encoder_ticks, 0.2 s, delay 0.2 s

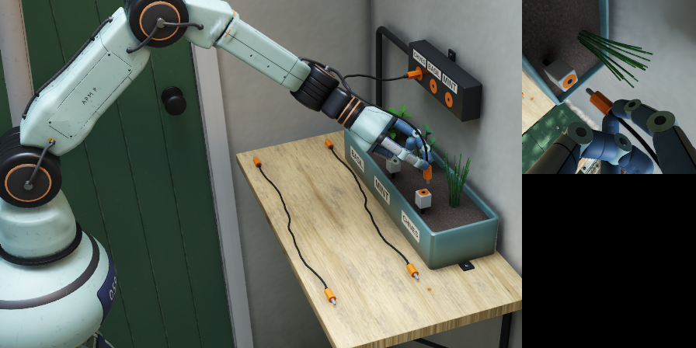R joints -12 35 91 -96 35 125, 713 7 192, 74 -42 -52, 42 -32 85, 17, tips 0 28 100, 10 7 149, -8 6 148. Torso joints 291. Camera 402 -1213 985, 0 84 -54, 99 -6 -8
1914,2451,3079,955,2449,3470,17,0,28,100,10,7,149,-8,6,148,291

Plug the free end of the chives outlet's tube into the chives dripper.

1916,2459,3065,1033,2433,3392,2,0,28,100,0,6,145,4,5,142,291
